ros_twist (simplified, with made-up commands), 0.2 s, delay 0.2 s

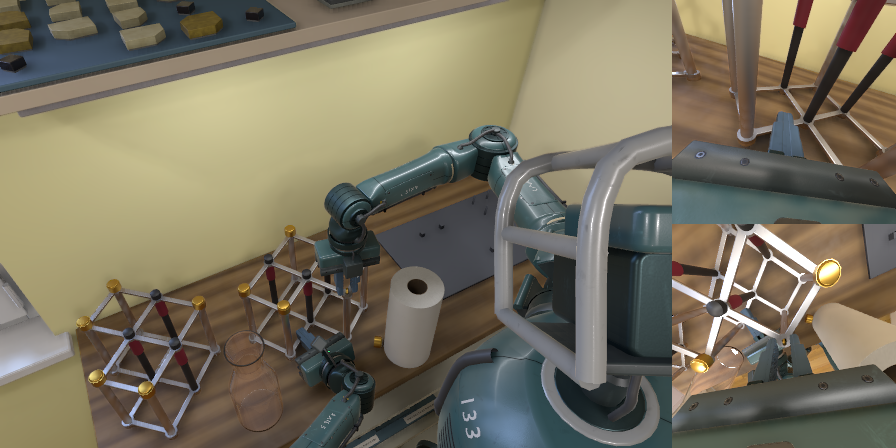R 415 -196 186, 0 0 -100, -68 -73 0, 18. L 494 -144 26, 88 -39 -29, -40 -92 0, 0. Base. Camera 123 308 906, 38 -62 -69, -85 -52 -1

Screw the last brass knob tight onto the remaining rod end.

right_twist: {linear: {x: 0.003, y: 0.000, z: 0.004}, angular: {x: -0.01, y: -0.01, z: -1.76}}
right_gripper: {position: 0.018}
left_twist: {linear: {x: 0.000, y: 0.000, z: 0.000}, angular: {x: 0.00, y: 0.00, z: 0.00}}
left_gripper: {position: 0.000}
cmd_vel: {linear: {x: 0.000, y: 0.000}, angular: {z: 0.00}}
